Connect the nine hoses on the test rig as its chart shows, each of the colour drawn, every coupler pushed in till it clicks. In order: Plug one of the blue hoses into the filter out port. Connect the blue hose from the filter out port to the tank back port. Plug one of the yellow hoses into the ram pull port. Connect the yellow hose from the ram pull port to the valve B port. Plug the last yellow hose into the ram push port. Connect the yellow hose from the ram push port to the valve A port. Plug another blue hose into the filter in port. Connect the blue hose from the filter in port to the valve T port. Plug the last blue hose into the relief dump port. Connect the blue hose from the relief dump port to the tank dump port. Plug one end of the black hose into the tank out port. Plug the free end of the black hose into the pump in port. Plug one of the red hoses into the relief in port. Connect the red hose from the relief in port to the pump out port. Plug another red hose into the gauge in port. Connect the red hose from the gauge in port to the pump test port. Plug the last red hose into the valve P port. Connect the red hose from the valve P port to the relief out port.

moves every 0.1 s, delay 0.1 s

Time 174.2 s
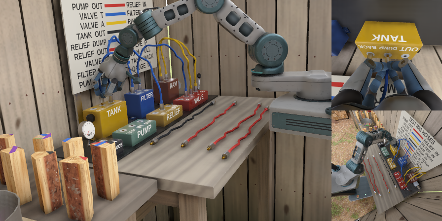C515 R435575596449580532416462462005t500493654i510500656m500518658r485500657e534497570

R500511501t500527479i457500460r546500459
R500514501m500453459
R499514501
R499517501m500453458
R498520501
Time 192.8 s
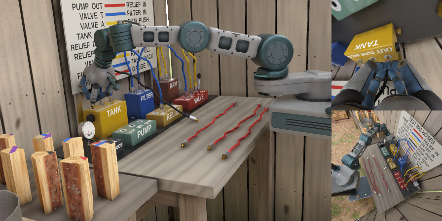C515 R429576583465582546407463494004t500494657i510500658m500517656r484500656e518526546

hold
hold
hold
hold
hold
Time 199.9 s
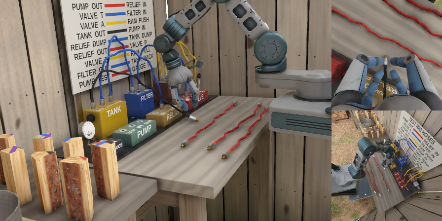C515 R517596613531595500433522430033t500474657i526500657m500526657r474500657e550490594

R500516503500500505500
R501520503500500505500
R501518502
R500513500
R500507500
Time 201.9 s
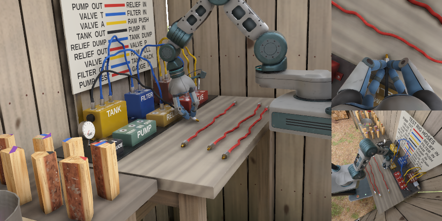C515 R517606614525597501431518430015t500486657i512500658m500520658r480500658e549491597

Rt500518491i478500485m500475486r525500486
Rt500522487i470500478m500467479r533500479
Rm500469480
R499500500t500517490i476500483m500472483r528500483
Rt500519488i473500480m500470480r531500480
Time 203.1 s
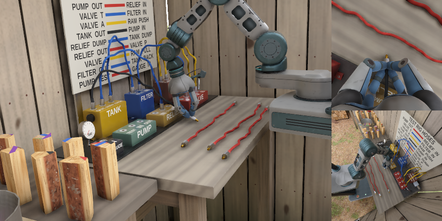C515 R517605614525597501431518430006t500491656i509500655m500516657r483500657e549491596

R498476497500502504500t500512493i482500488m500479487r522500487
R494470491500504506500m500479488
R486469483500506509500
R477472474501508512500t500514492i479500486m500476485r525500485
R470477467501509514500t500516491i476500484m500473483r528500483
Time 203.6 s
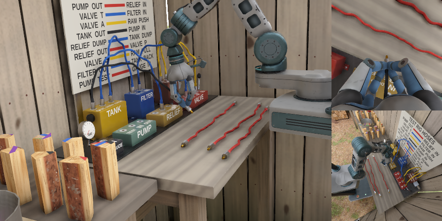C515 R510590607511599500423508436006t500491655i509500655m500516657r483500657e560483591

R467480462501509514500t500518489i474500481m500470480r530500480
R465481461502509514500
R465481461502509514500
R465482460503509514500
R465482460504509514500
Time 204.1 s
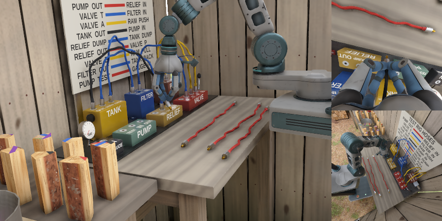C515 R494581589488599503415491449005t500491655i509500655m500516656r483500657e563480581

R465482460504509514500
R466486464504508514500
R466493470505508514500
R468503480505508513500
R472516490505508511500
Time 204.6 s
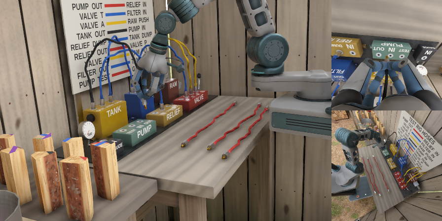C515 R473575569463592516412471462005t500491655i509500655m500516656r483500657e559480565

R479523500505506509500
R486525504503504506500
R493521504502502504500
R497514503
R499507501t500516490i477500484m500473483r527500483
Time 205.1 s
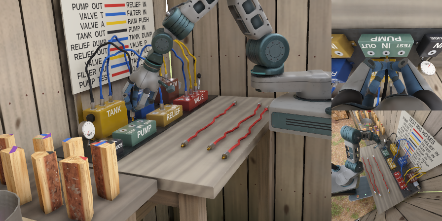C515 R466585570456587523413464467005t500491655i509500655m500516656r483500657e550484561

Rt500512494i482500489m500479488r522500488
hold
Rt500512493r522500487
hold
hold
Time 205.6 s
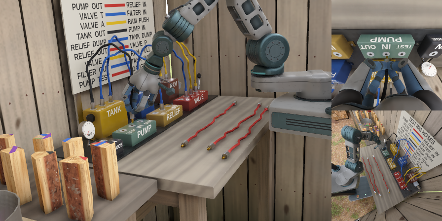C515 R466586570455586523413464467006t500491656i509500656m500516657r483500657e550485561

R501503501502500500500
R502507501504500500500
R500508500
R497506501
R495504504
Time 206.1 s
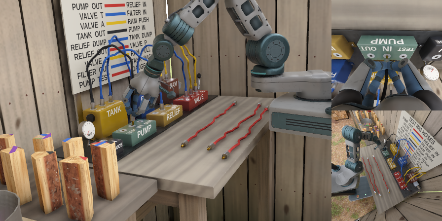C515 R465589570455586526413465465006t500491656i509500656m500516657r483500657e548486559

R496504504
R498504501
R501504500
R501503500501500501500
Rt500513492i480500487m500477486r524500486
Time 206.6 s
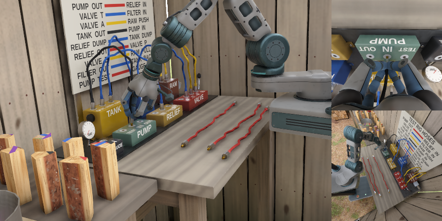C515 R464590571455585526413465465006t500491656i509500656m500516657r482500657e546487559

Rt500515491i477500485m500474484r527500484
R500501500500500499500t500517489i475500482m500471481r529500481
Rt500518488i473500480m500470480r531500479
hold
Rt500518489r530500480
R500503500t500526481i463500468m500459467r541500467
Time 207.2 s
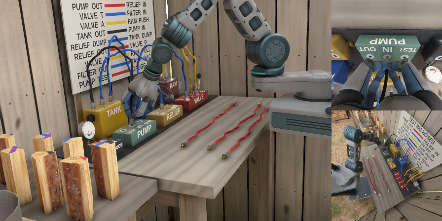C515 R464591571455585527413465465005t500492655i509500655m500516656r483500657e546487559

R500507500t500529478i460500462m500456462r545500461
R501510500t500529477i459500461m500455461
R501512500
R500512500r545500461
R501515500
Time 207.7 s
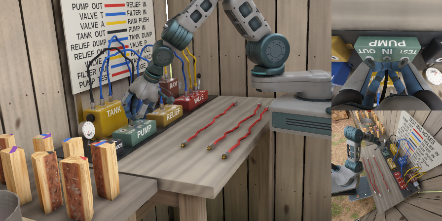C515 R465593571454585527413464465004t500492655i508500655m500515656r484500657e545488558

R501517500
R500518501
R502518500
hold
Rt500528478
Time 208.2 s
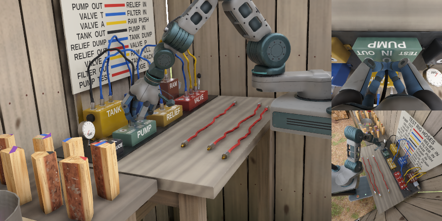C515 R464594571453584527414463465004t500492655i508500655m500516656r483500657e544489558

R501518501
hold
R501517501t500528479i460500463m500456462
R501510501t500518486i471500475m500466474r535500473
R501504501t500498498i495500494m500489493r512500492
R500502501t500484502i515500502m500508500r493500500
Rt500483503i517500503m500511501r490500501
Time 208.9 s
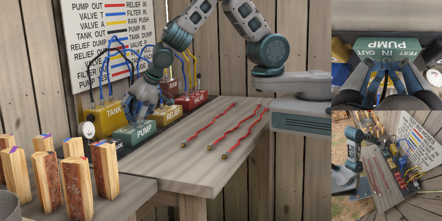C515 R464594571454585527413464465007t500490654i509500654m500517656r482500656e544488558

Rm500511502r490500502
Rt500494502
Rm500502501r498500501
hold
Rm500499500r502500499
R502498499m500499500
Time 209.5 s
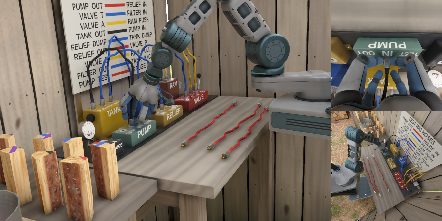C515 R464594571455585527413465465033t500474658i526500657m500527658r473500658e544488558

R505493497499501499500
R510485493498504497500
R515478490496508494500
R521473486494512491500
R526471482491516488500
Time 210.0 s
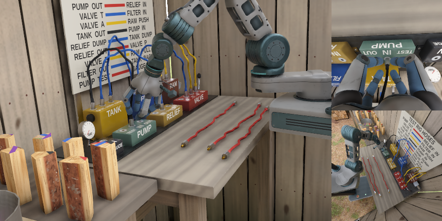C515 R470587568462589526409469474033t500474658i526500657m500526658r474500657e548485558

R531473479489519487500
R533477476487521486500
R535479476485521486500
R535480476484521487500
R536481476483522489500
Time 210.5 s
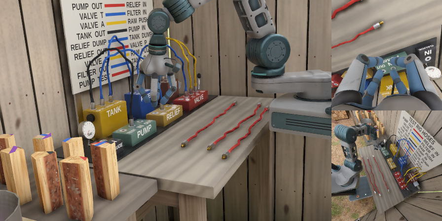C515 R487574556491599513401490512033t500474658i526500657m500526658r474500657e557481558

R537482476483522490500
R537487477482521491500
R536493477480521492500
R536503477479521494500
R537512477479521495500
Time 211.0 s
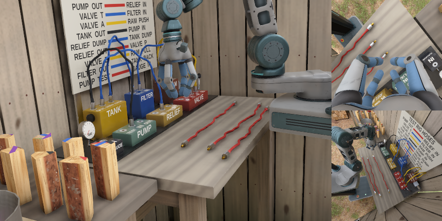C515 R507568543505598482413514548033t500474658i526500657m500526658r474500657e567477563

R537519477479522497500
R536523477479522498500
R530520481483518500500
R519512488489511500500e509500509
R510507494493506500500e503500513
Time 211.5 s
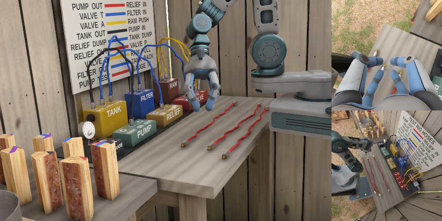C515 R524577531496587451435535567033t500474658i526500657m500526658r474500657e578476567

R505506497495504500500e499501523
R506505497496504501500e500501532
R509505496496504501500e502501529
R510504495496504501500e502501519
R508504494496504501500e501501512
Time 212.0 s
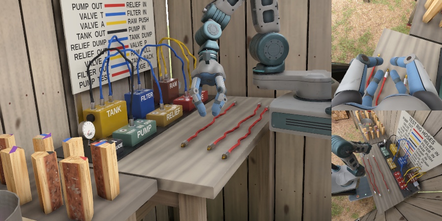C515 R528580528491583444440540569033t500474658i526500657m500526658r474500657e579476578

R507505495496504501500e500501511
R507505496496504501500e500502510
R509507495494506501500e500504511
R514512491492509502500e499506512
R519516489490511503500e500509509
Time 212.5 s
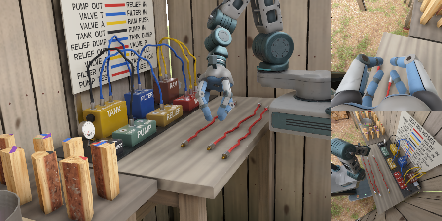C515 R532583525484577439446545571033t500474658i526500657m500526658r474500657e580477584

R520518488489512504500e499513501
R518523489489512505500e491519493
R514525492490511504500e486523486
R508523497493508503500
R503518500496505502500
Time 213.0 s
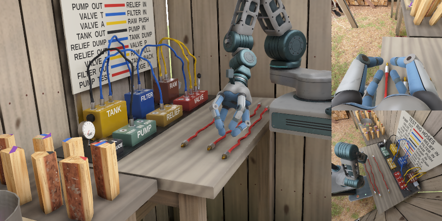C515 R540594520466564431457555572033t500474658i526500657m500526658r474500657e576485583

R500512500e496515497
R500507500499501501500e503510501
hold
hold
hold
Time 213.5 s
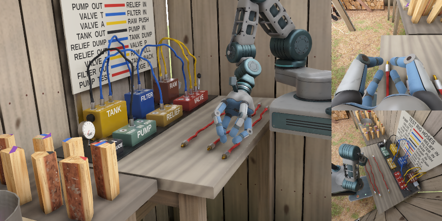C515 R540599520462561430458556572033t500474658i526500657m500526658r474500657e573492581

hold
hold
R498505500
R498509500
R498515500
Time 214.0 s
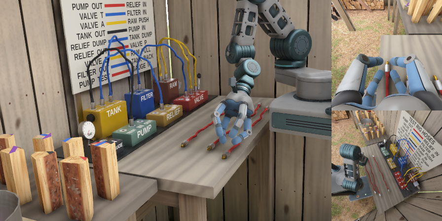C515 R540600519462561430458556572033t500474658i526500657m500526658r474500657e572492581

R499518501501499500500e498518500
R499516501e502516502
R501511501500500500500e501512500
R500508499e498508499
R500505500t500506500i496500500m500495500r504500500e497505500
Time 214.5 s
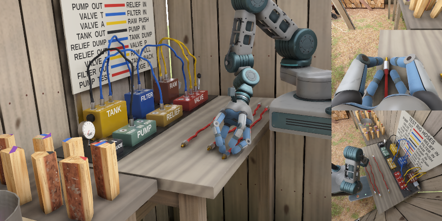C515 R539607520463562431458556572033t500474658i526500657m500526658r474500657e570499580

R500503500e498503500
R500503500t500506499i496500500m500495500
R500503500t500506500i495500501m500495500r504500501
R500503500t500505500i496500500m500495500r504500501
R500503500t500505500i495500500m500495500r501500501
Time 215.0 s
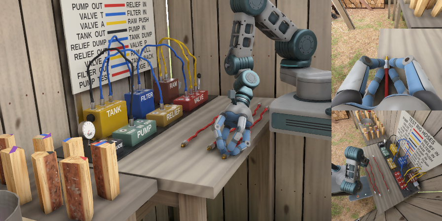C515 R539609520463562431458556572018t500482658i521500658m500520657r480500657e569501580

R500504500t500506500i494500500m500501500r497500500
R500505500t500505500r497500500
R500506500t500505500i495500500
Rt500506500i494500500
Rt500506500i494500500
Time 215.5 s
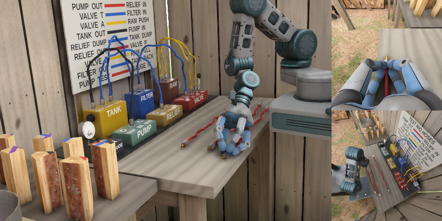C515 R539609519463561430458556572009t500490658i514500658m500518657r481500656e569502580

Ri494500500
Rt500503498i496500498m500501500r498500501
Rt500510494i485500491m500489495r510500496
Rt500518488i473500482m500478488r521500489
Rt500524484i466500475m500470481r529500482
hold
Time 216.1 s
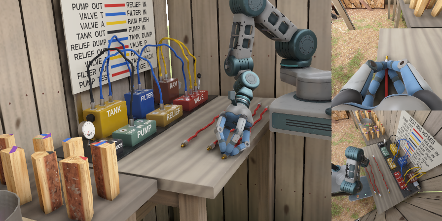C515 R539609519463561430458556572005t500492658i511500658m500517656r483500656e569502580

hold
R500497500502500499500
R499488500504500498500
R496475502508499495500t500520487i471500479m500474484r524500485
R493466508512499493500t500517490i475500484m500478488r520500489
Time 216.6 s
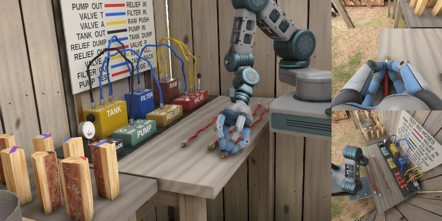C515 R539605520466566434459553574004t500493657i510500658m500517656r483500655e573494580

R486467518518500490500t500519488i472500481m500475485r523500486
R480473528523501488500t500521486i469500478m500472483r526500484
R474479535525501487500t500522485i468500476m500471481r528500482
R471483539526499486500
R470485540526496487500
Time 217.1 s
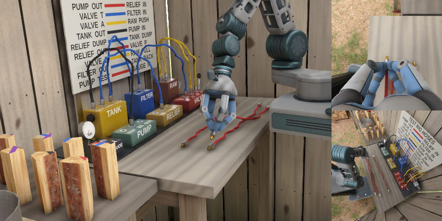C515 R530593533480590461467531589004t500494657i510500658m500516656r483500656e584482585

R471486539525494488500
R473487537525491489500
R474487536525488490500
R474488535525486491500
R475489535525486492500
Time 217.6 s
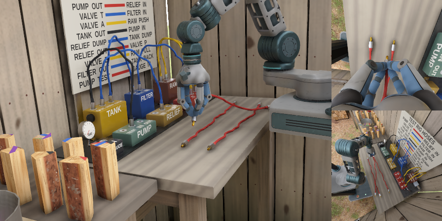C515 R514586556502600507453495588004t500494657i510500658m500516656r483500656e569484578

R476489534525486494500
R476489534525485495500
R476488535525485497500
R475488536523484498500
R475487540519483499500
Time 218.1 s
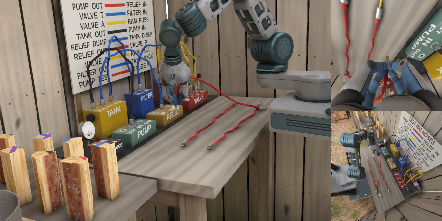C515 R503580574503590544434469568003t500494657i510500658m500516656r483500656e558488566

R474487543514483500500
R474491545508483501500
R474497545504482501500
R479509541502483500500
R484519534501485500500
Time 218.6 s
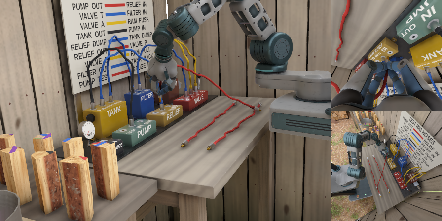C515 R489576596487582556418460540003t500494657i510500658m500516656r483500656e554489567

R489523524501489500500
R494523516500492500500
R497517509
R499510504
R500505501
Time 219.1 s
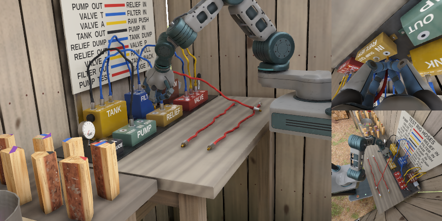C515 R484586605479582554413460527003t500494657i510500658m500516656r483500656e552492574

Rt500519488i471500480m500474484r524500485
Rt500516491i476500485m500480489r519500490
hold
Rr519500489
Rm500479488
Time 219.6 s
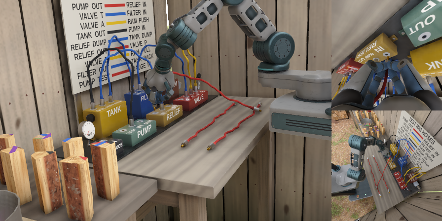C515 R484587606479582554413460527004t500494657i511500658m500517656r483500656e552492574

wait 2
R500502501500500496500
R500505502500500492500
R499506503500500494500
R498506504
R498505505t500517489i474500483m500477487r521500488
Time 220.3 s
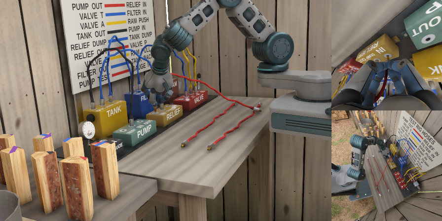C515 R484589607485583554410466527004t500494657i511500658m500517656r483500656e548494574

R498505505t500519487i471500480m500475484r524500485
R500504502t500521486i469500477m500472482r526500483
R501504500t500522486i467500476m500470481r528500482
hold
R500502500m500471481
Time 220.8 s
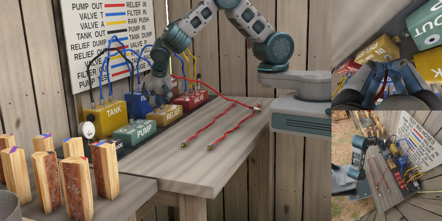C515 R484591608485583554410466527003t500494657i510500658m500517656r483500656e547495575

hold
hold
hold
hold
R500505500t500529477i457500462m500460468r538500469
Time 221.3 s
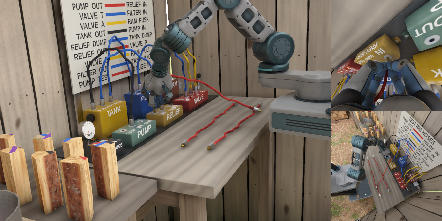C515 R484591608485583554410466527003t500494657i510500658m500517656r483500656e547495574

R500509499t500532474i454500456m500456463r542500464
R500512499t500532473i453500455m500456462r542500463
R500512499
R502513498t500531475m500459465r539500467
R502516498499499498500m500459464r539500466
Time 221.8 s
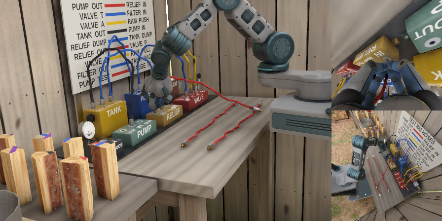C515 R483593607484582555411464527000t500496656i510500658m500514655r486500654e546496574

R502519498
R501518499
R501519500
R501519500
hold
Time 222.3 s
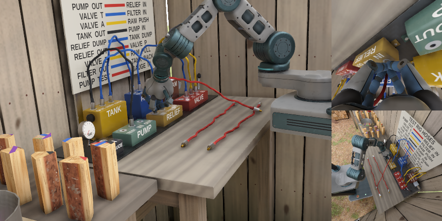C515 R484594607482581556411462527000t500496656i510500658m500514655r486500654e546497573

hold
R500510500t500527478i457500460m500462469r536500470
R500503501t500509491i477500481m500479486r520500487
R500502501t500487500i505500497m500503500r497500500
R500502500t500480502i515500500m500512503r488500503
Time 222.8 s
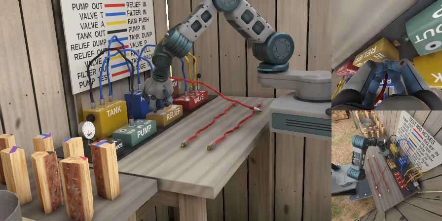C515 R484594607484582555410464526001t500494655i511500657m500514655r486500654e546497573

Rt500481503m500514503r486500504
R499501501m500514503r487500504
Rm500506502r490500503
Ri502500500m500500501r498500500
Rm500498500r502500499
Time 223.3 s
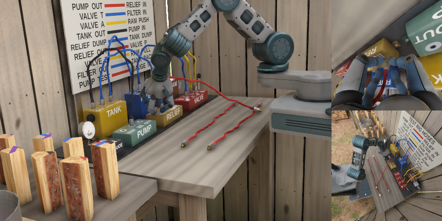C515 R484595607485583554410466527035t500474658i525500657m500529658r470500659e546497574

R500498498r504500499
R501493495
R505486489
R510480485
R517477484e521487498
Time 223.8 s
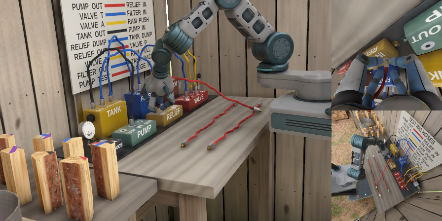C515 R486589603485583554410466526033t500474658i526500657m500527658r474500658e549493572

R527478486499500499500
R538482493498498499500
R547488499496495498500
R552492504492491496500
R554493507489487495500
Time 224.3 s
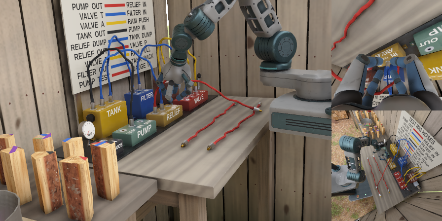C515 R503581599483585549408469523033t500474658i526500657m500527658r474500658e565485576

R555494508487484493500
R555494507486482491500
R554494507485481489500
R554494507485480488500
R554495508487479487500
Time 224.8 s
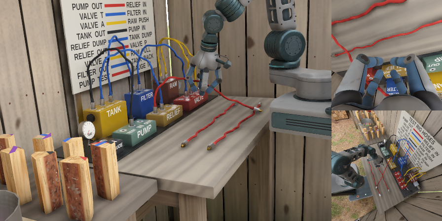C515 R532578602485596523401485498033t500474658i526500657m500527658r474500658e597476594

R553496509488479486500
R549498513489480485500
R546502519489480484500
R543508525491479483500
R540513531492479483500
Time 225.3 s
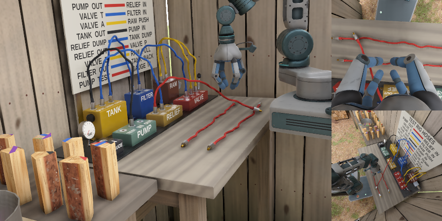C515 R558578609506600501408506462033t500474658i526500657m500527658r474500658e616476600

R537515535494480483500
R536516536496480483500
R534517534498480483500
R530518530499481484500
R523519524500484486500
